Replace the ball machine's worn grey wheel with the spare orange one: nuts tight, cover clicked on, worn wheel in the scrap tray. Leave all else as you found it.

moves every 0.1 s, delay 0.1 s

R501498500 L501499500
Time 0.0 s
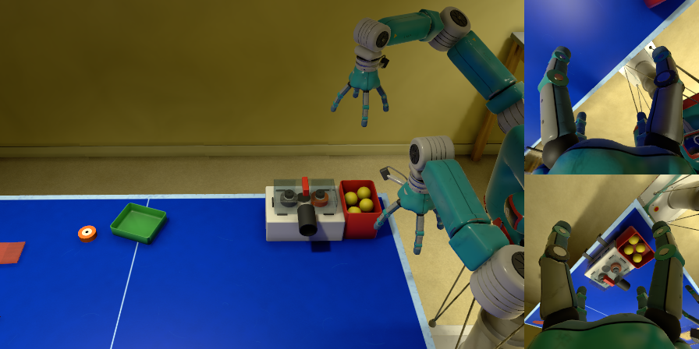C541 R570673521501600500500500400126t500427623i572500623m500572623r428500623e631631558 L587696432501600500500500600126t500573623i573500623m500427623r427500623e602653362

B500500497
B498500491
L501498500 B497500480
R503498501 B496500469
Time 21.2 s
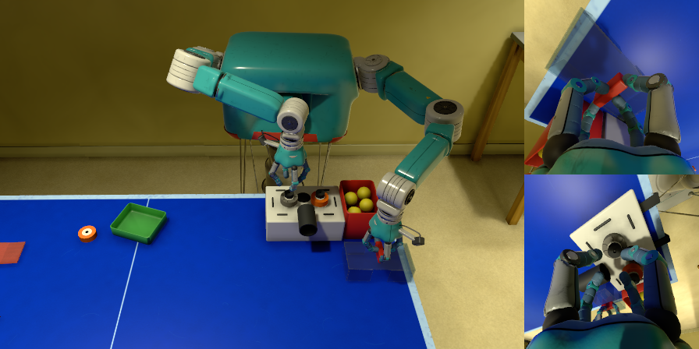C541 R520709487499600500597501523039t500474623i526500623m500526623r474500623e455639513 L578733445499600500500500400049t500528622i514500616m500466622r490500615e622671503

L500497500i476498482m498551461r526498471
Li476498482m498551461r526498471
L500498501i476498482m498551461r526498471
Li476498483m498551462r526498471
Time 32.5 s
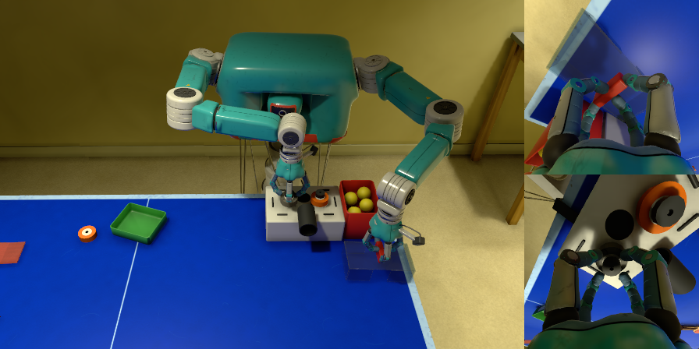C541 R521721488500600500481501402038t500474623i526500623m500526623r474500623e451663507 L578733445499600500500500400049t500529622i514500617m500467622r491500614e622671503

R500498501500555499500 Li479494486m494551461r528499463
R500498501500554499500t500499500 Li479494486m494551460r528499463
R500499501500554500500 Li479494486m494551460r528499463
R500499501500555500500e503492501 Li479494485m494551460r528499462
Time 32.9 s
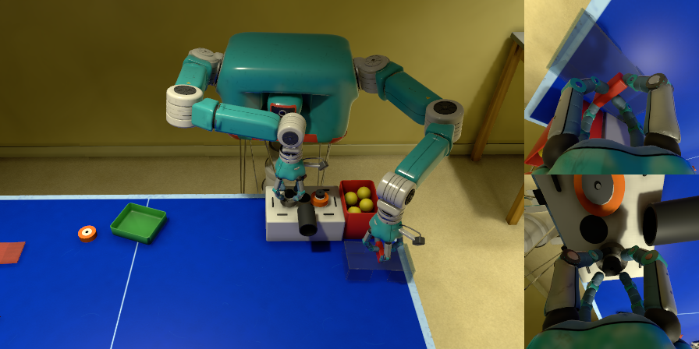C541 R521721488501600500415501447038t500474623i526500623m500526623r474500623e451661507 L578733445499600500500500400049t500529622i514500617m500467622r491500614e622671503

R500498501500555500500 Li479494486m494551461r528499463
R500498501500555500500 Li479494486m494551461r528499463
R500499501500555499500 Li479494486m494551460r528499463
R500499501500555499500 Li479494486m494551460r528499463
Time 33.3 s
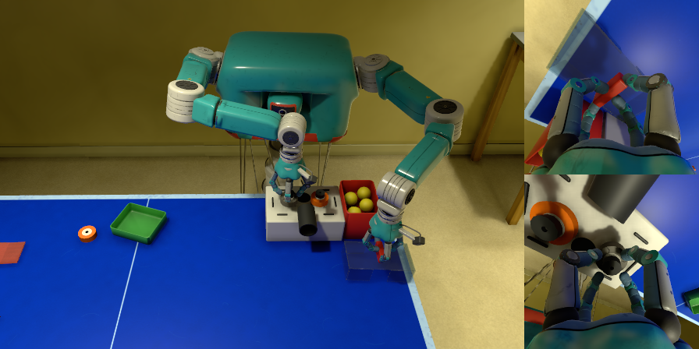C541 R521721488500600500407500536039t500474623i526500623m500526623r474500623e452657508 L578733445499600500500500400049t500529622i514500617m500467622r491500614e622671503

R500498501500555500500 Li479493486m494551461r528499463
R501498501500556500500e504488503 Li479493486m494551461r528499463
R500499501500555500500 Li479493486m494551460r528499463
R500498501500555500500 Li479493486m494551460r528499463
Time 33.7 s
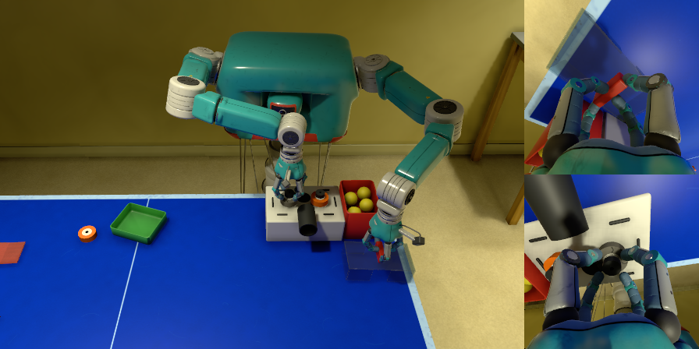C541 R521721488500600500453500588039t500474623i526500623m500526623r474500623e452654508 L578733445499600500500500400049t500529622i514500617m500467622r491500614e622671503

R500498501500555500500 Li479493486m494551460r528499462
R500498501500555500500 Li479493486m494551461r528499463
R500499501500555500500 Li479493486m494551461r528499463
R500499501500555500500 Li479493486m494551460r528499462
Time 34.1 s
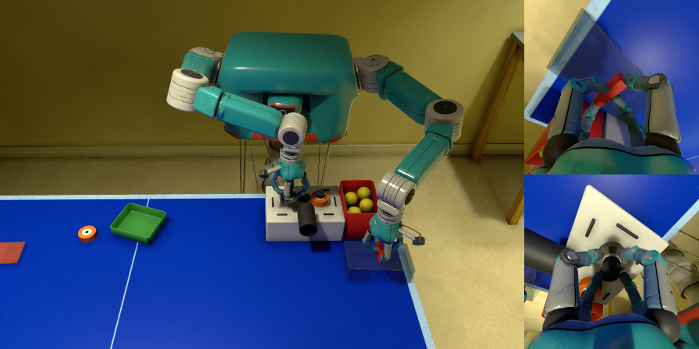C541 R521721488499600500543500590039t500474623i526500623m500526623r474500623e454649510 L578733445499600500500500400049t500529622i514500617m500467622r491500614e622671503

R500499501500555499500 Li479493486m494551460r528499463
R500498501500555499500t500508500i492500500m500493500r506500499 Li479493486m494551460r528499462
R500498501500555500500t500510500i490500500m500490500 Li479493486m493551461r528499463
R500498501500543500500t500505500i495500500m500494500r505500500 Li479493486m493551461r528499463
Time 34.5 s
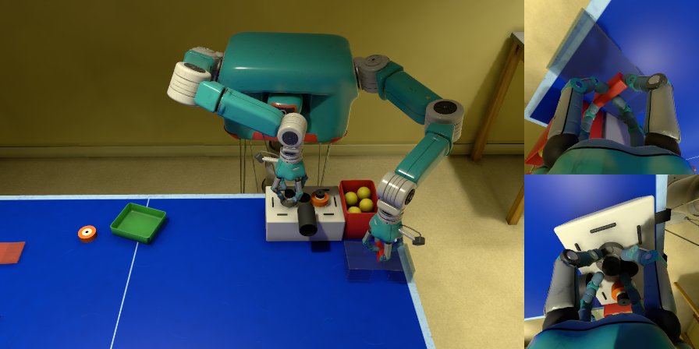C541 R521721488500600500595500530032t500478623i523500623m500523623r476500623e456645511 L578733445499600500500500400049t500529622i514500617m500467622r491500614e622671503

R500498501500521500500t500504500i495500500m500496500r504500500 Li479493486m493551460r528499462
Rt500499500i499500500m500501500r504500500 Li479493486m493551460r528499462
Rt500506497i491500496m500491496r508500496 Li479493486m493551460r528499462
Rt500518489i474500484m500474484r525500485 Li479493486m493551460r528499462
